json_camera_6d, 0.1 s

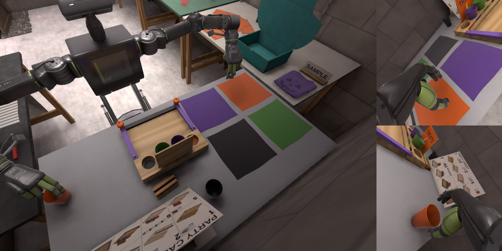R -488 230 593, 18 78 60, 96 0 -29, 79, tips 14 0 124, 24 93 126, 6 94 125, -10 40 66, -22 39 59. L 204 -282 892, -1 56 83, -21 -81 54, 56, tips 15 -11 125, 24 -82 125, 6 -82 125, -10 -41 66, -21 -39 60. Base. Camera 725, 1 -56 -83
{"right": {"position": [-0.488, 0.230, 0.593], "rotation": [0.226, -0.623, 0.749, 0.958, 0.001, -0.288], "gripper": 0.079, "thumb": [0.014, 0.000, 0.124], "index": [0.024, 0.093, 0.126], "middle": [0.006, 0.094, 0.125], "ring": [-0.010, 0.040, 0.066], "little": [-0.022, 0.039, 0.059]}, "left": {"position": [0.204, -0.282, 0.892], "rotation": [-0.978, 0.163, -0.127, -0.206, -0.814, 0.543], "gripper": 0.056, "thumb": [0.015, -0.011, 0.125], "index": [0.024, -0.082, 0.125], "middle": [0.006, -0.082, 0.125], "ring": [-0.010, -0.041, 0.066], "little": [-0.021, -0.039, 0.060]}, "base": [0.000, 0.000, 0.000]}

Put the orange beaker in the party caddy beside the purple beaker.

{"right": {"position": [-0.488, 0.238, 0.604], "rotation": [0.226, -0.623, 0.749, 0.958, 0.002, -0.288], "gripper": 0.079, "thumb": [0.015, 0.000, 0.124], "index": [0.024, 0.093, 0.126], "middle": [0.006, 0.094, 0.125], "ring": [-0.010, 0.040, 0.066], "little": [-0.021, 0.039, 0.059]}, "left": {"position": [0.204, -0.282, 0.892], "rotation": [-0.978, 0.162, -0.128, -0.206, -0.814, 0.542], "gripper": 0.056, "thumb": [0.015, -0.011, 0.125], "index": [0.024, -0.082, 0.125], "middle": [0.006, -0.083, 0.125], "ring": [-0.010, -0.041, 0.066], "little": [-0.021, -0.039, 0.060]}, "base": [0.000, 0.000, 0.000]}
